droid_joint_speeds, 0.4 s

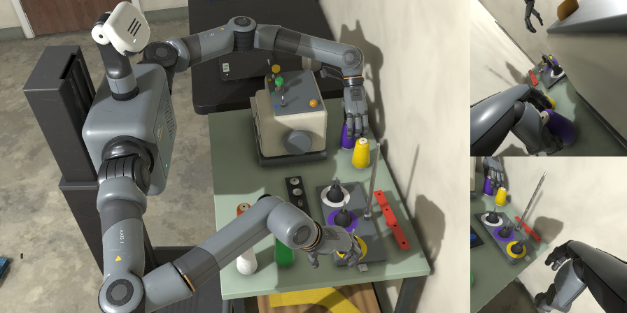R joints 10 81 -6 124 74 -62 17, 538 -317 175, 0 0 -100, 92 38 0, 56, tips 17 10 123, 27 83 125, 6 83 125, -16 83 121. L joints 70 56 -71 63 125 -68 -73, 656 253 70, 0 0 -100, -12 99 0, 58, tips 17 -10 124, 27 -84 125, 6 -84 124, -16 -84 121. Torso joints 566. Camera 430 -995 1184, -9 71 -70, 100 4 -8

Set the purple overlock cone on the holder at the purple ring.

[0.00, 0.00, 0.00, 0.00, 0.00, 0.00, 0.00, 0.41, 0.000, 0.000, 0.000, 0.000, 0.000, 0.000, 0.000, 0.000, 0.000, 0.000, 0.000, 0.000, 0.00, 0.00, 0.00, 0.00, 0.00, 0.00, 0.00, 0.75, -0.001, -0.038, 0.000, -0.004, 0.039, 0.000, 0.000, 0.039, 0.000, 0.004, 0.039, 0.000, 0.000]
